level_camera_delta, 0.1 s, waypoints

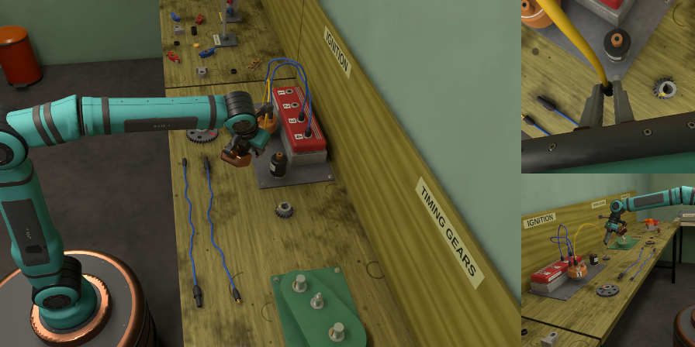R 21 878 981, 25 90 36, 83 0 -56, 14. Camera 1884, 2 71 71, 100 -3 0

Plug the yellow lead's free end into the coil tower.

R539486528517507486486
